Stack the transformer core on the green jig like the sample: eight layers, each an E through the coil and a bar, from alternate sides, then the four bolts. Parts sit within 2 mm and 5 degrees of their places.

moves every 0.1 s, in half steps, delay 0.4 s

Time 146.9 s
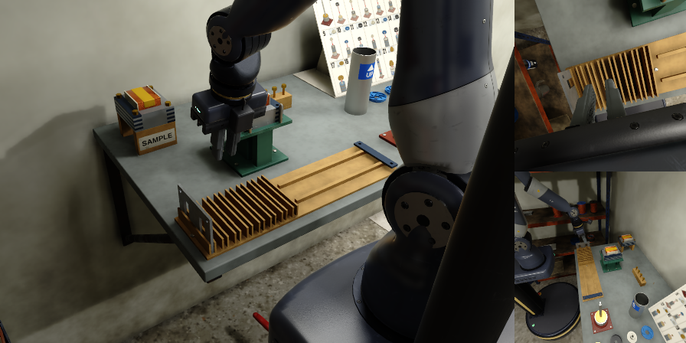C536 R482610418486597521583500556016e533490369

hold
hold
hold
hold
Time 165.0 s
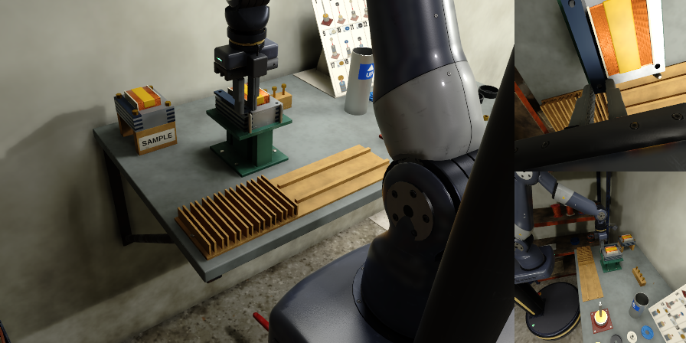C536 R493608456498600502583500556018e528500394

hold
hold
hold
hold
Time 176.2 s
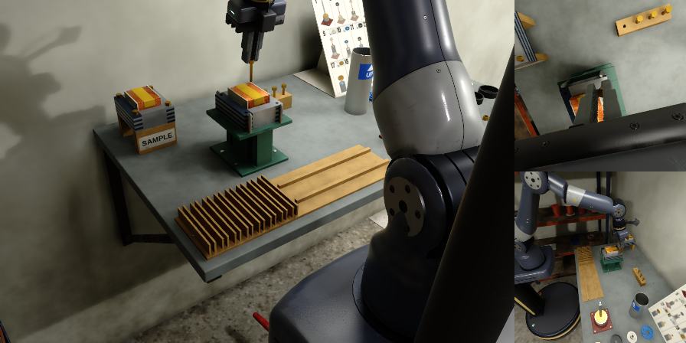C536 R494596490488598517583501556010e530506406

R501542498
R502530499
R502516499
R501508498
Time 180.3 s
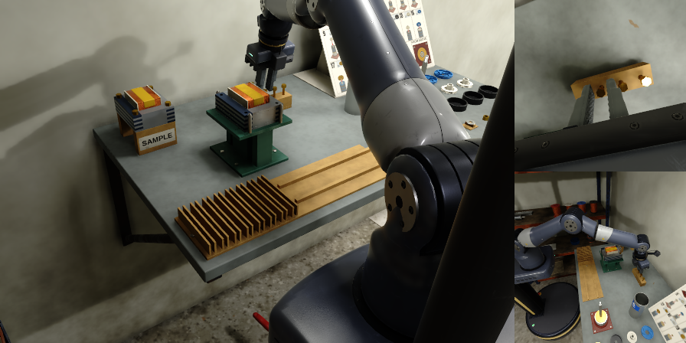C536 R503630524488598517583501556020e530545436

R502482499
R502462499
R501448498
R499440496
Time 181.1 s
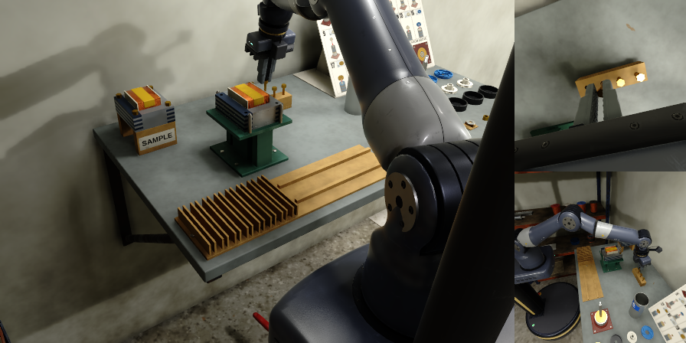C536 R503622524488598517583501556010e530542435

R477414450500500500500
R471422442
R464444427
R457466417
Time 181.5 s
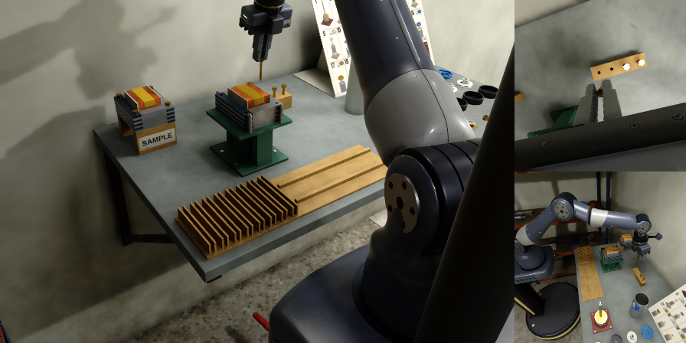C536 R500604518488598517583501556010e530531429

R456484413
R455496411
R455506411
R457512417
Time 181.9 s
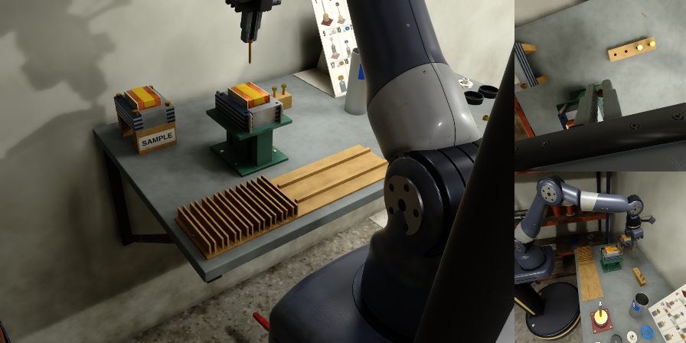C536 R492590504488598518583500556010e528517417

R471520442
R484526465
R494520485
hold
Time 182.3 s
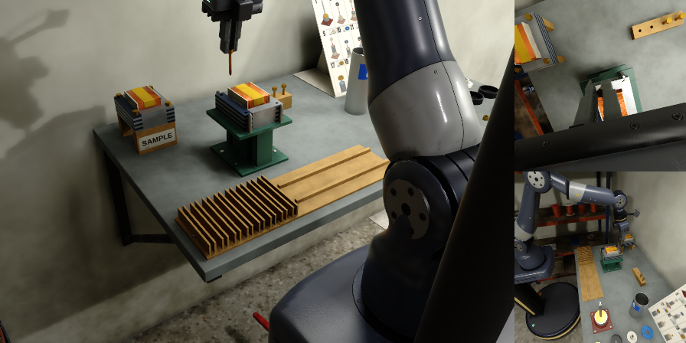C536 R482590485488598518583500556010e526506404

hold
hold
R503504497
R503510497502500499500
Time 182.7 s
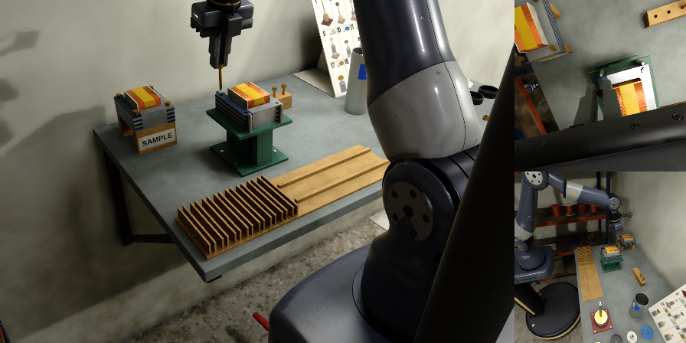C536 R479594479488598517583500556010e524504400

R501516498
R500522500
R502530499
R502538499
R501540498
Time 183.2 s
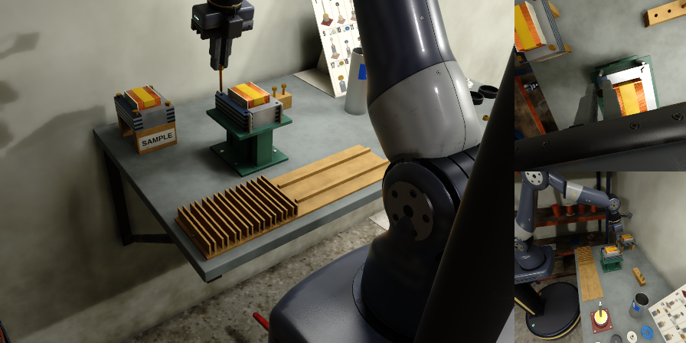C536 R479595479488598518583500556010e524504400

R501542498
R500530500
R502516499
R502506499
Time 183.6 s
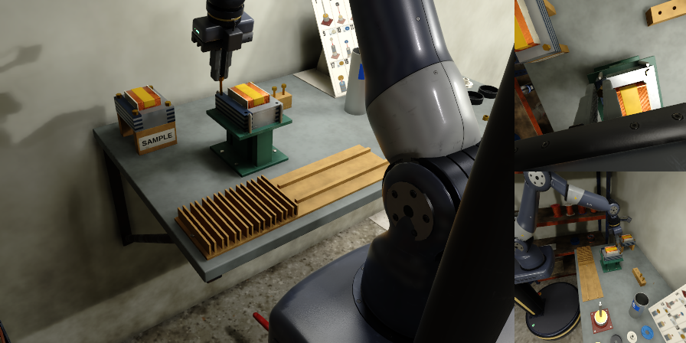C536 R479602479488598518583500556010e523506402

R501502498500500500510
R501500498500500500507
hold
R502498499
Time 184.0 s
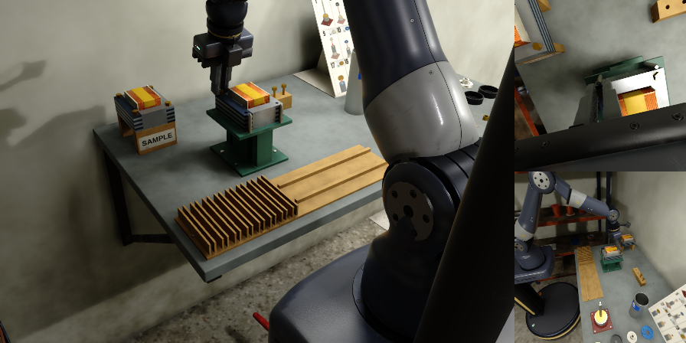C536 R479609479488598518583500556010e522508404

hold
hold
R501474504500500500503
R506454513
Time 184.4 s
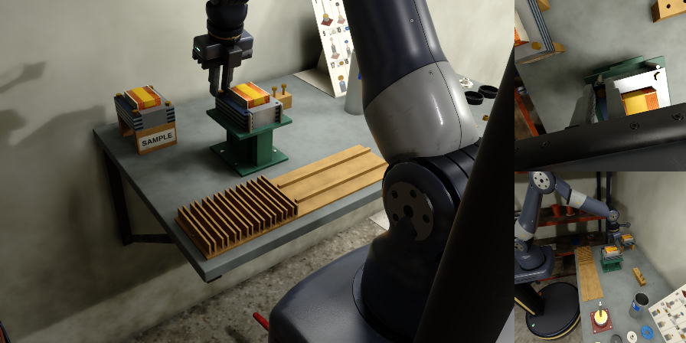C536 R479609479488598518583500556017e522508404

R525462543
R547484574
R559498589
R560498593
R560502591501500502500
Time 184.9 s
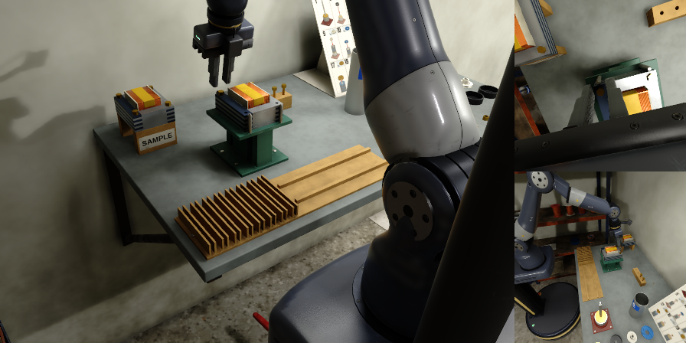C536 R479604481488598518583500556020e523507404

R559510589
R556528584
R550546579502500501500
R545562568505500503500
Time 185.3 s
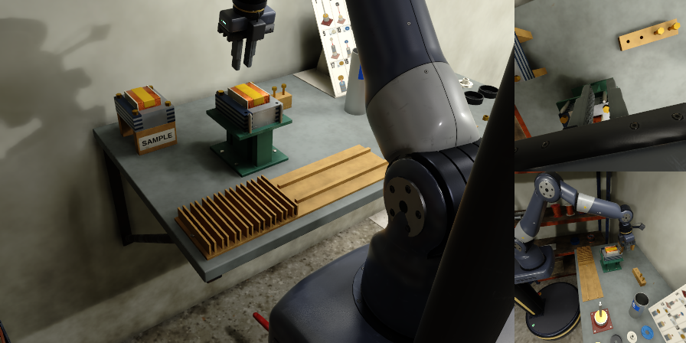C536 R491603501488598518583500556020e526514414

R540568559505502503500
R530558545
R519540530502500501500
R510518514
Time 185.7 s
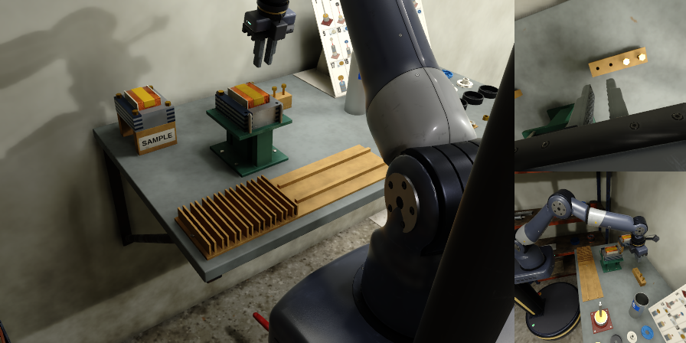C536 R503611519487597518583501556020e531528427

hold
hold
hold
hold
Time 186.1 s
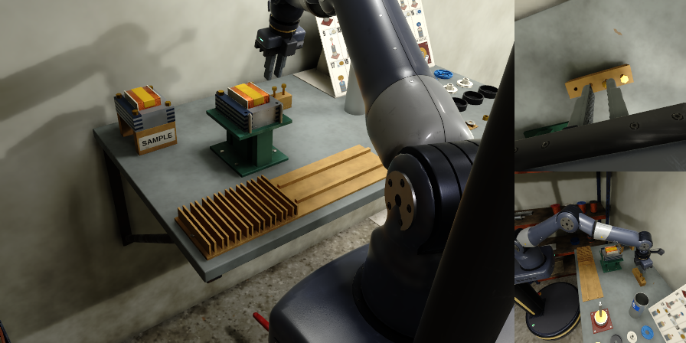C536 R509622528485597520583501556020e533541435

hold
R499498496
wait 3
R507518496
R512536492
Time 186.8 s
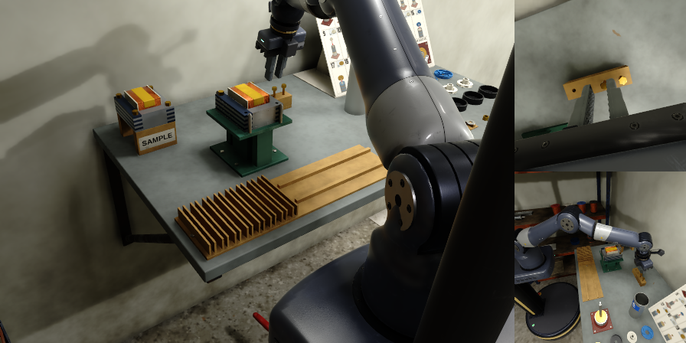C536 R509622528485597520583501556020e534542436

R511536495
R505524496
hold
R499500498
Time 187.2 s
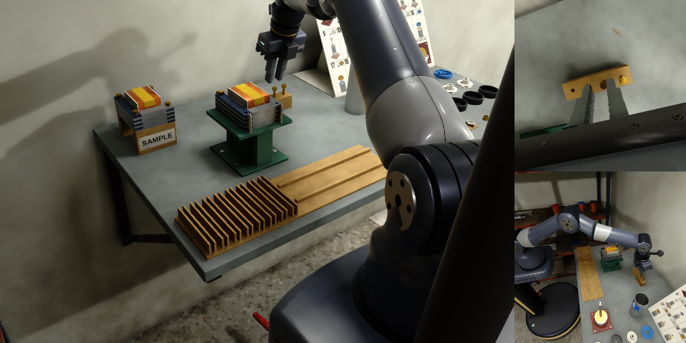C536 R510625527486597520583501556020e534542436

hold
R500498500502500499480
hold
R501498498
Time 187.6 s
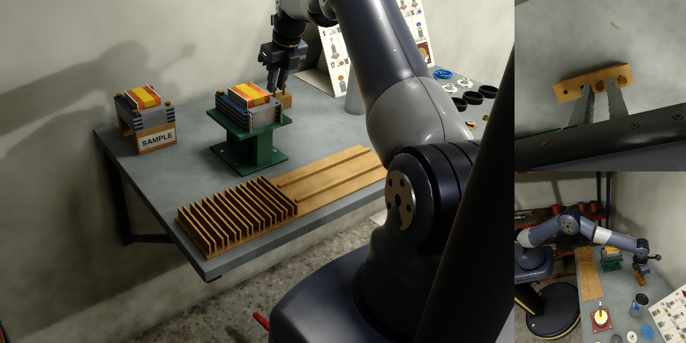C536 R511630527485597520583501556020e534543436

hold
hold
hold
R499488498
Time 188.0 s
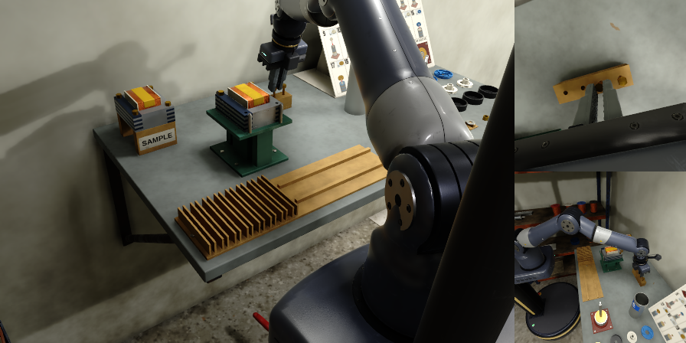C536 R510630527486597521583500556011e534543436

R499472498
R501456498
R501446498
R498434486
R493426462
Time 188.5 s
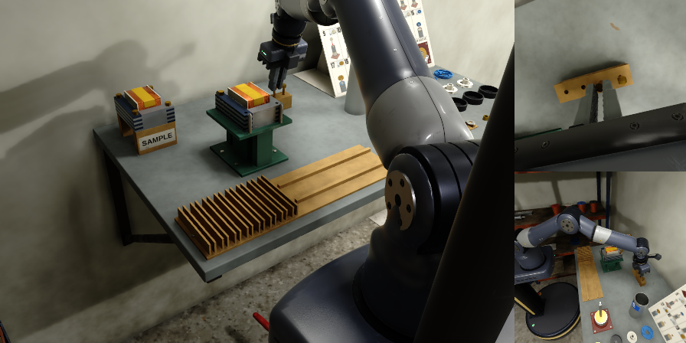C536 R510628527486597521583500556010e534543436

R488416445
R486410437
R484410432
R483416428
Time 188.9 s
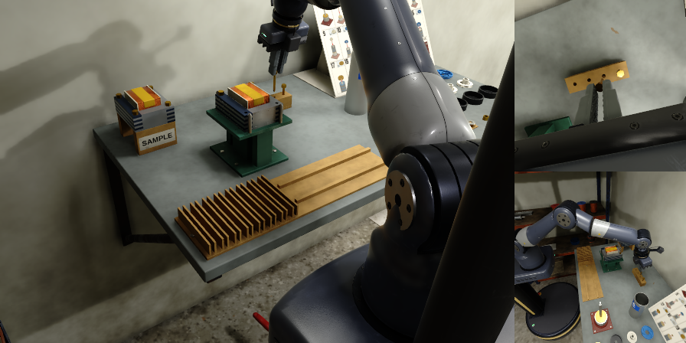C536 R510616525486597521583500556010e534537433

R480432416
R476452405
R476474395
R477490392
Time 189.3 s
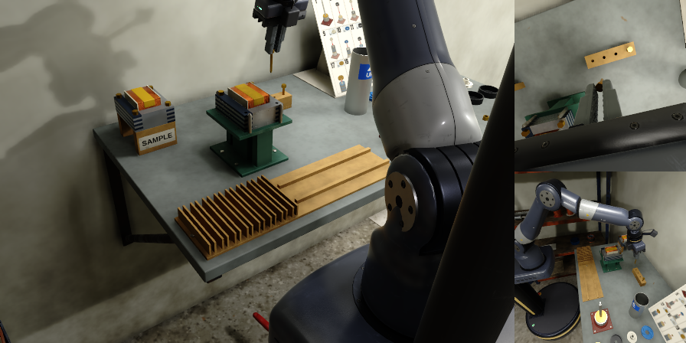C536 R507597511486597521583500556010e534519421

R475500393
R475502393
R475502393
R474502391501500502500
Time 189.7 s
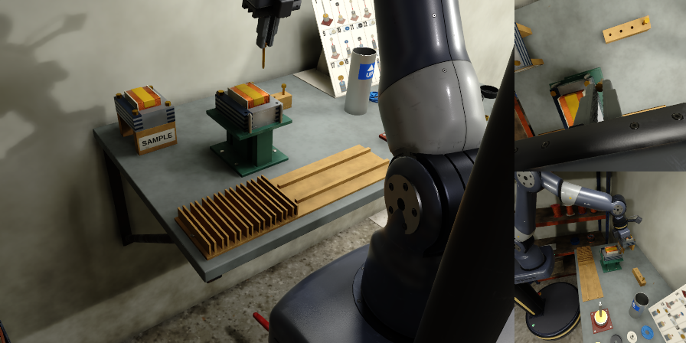C536 R501589491486597521583500556010e535504404

R479512414
R489528447
R496530478
R500516492
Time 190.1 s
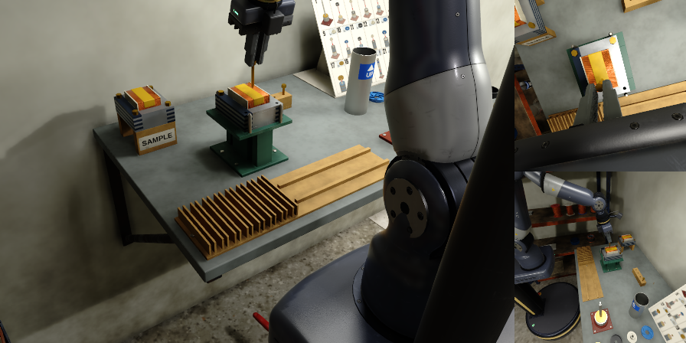C536 R496589467486597521583500556010e536495387

hold
hold
hold
hold
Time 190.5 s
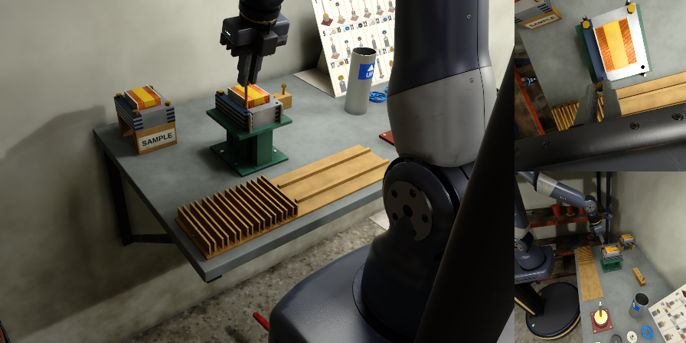C536 R493594457485597522583500555010e536492380

hold
R501500502
hold
R502500501
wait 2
R500504500498498501500
R501510502
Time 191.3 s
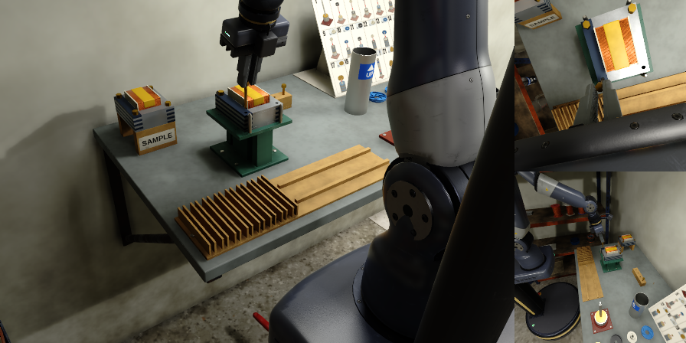C536 R493594457485597521583500556010e536492381

R502516501498500501500
R502522499
R502530499
R500538500
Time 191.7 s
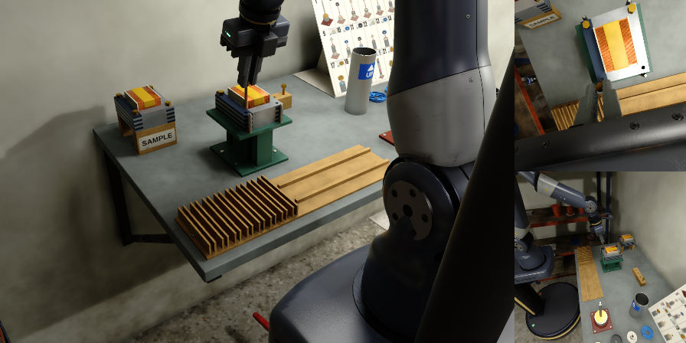C536 R493595457485597521583501556010e536493381

R500542500
R499540498
R501530498
R502518499
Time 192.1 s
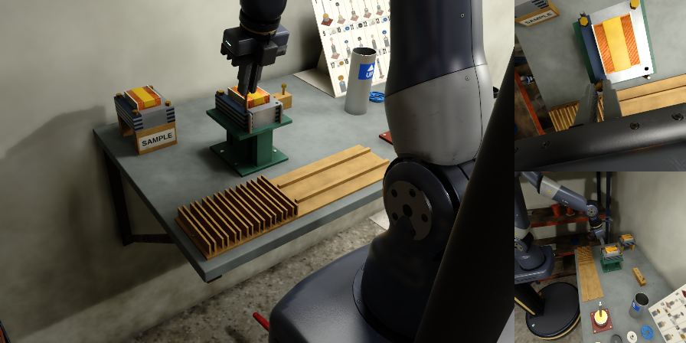C536 R493600458485597520583501556010e534494384

R502508499
R502502499500500500510
R502502499500500500507
hold
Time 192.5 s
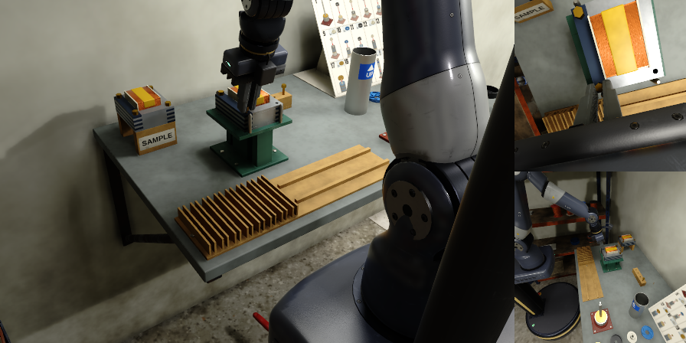C536 R493608458485597520583501556010e532496388

hold
hold
hold
R500498500
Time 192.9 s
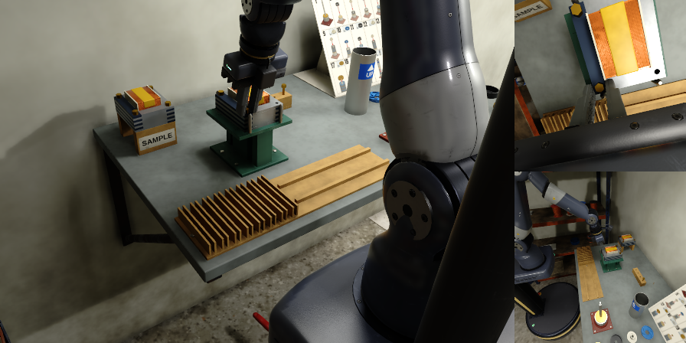C536 R493609458485597520583501556017e532496389

R501486498
R505464494
R510456514500500500503
R518466549
R527482580498500499500
R530494595
R530502604499500498500
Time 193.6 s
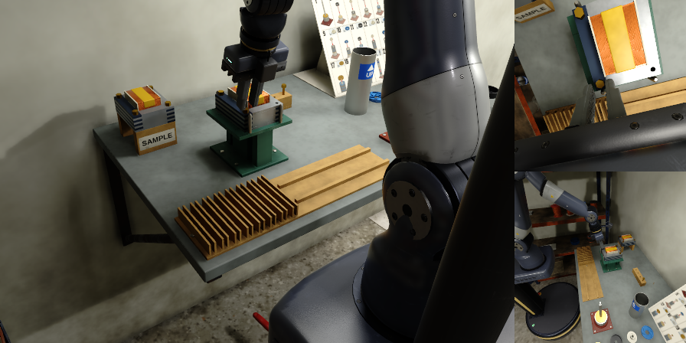C536 R494604457485597520583501556017e533495387

R530504602499500498500
R530504602499500498500
R530502602499500498500
R529508600
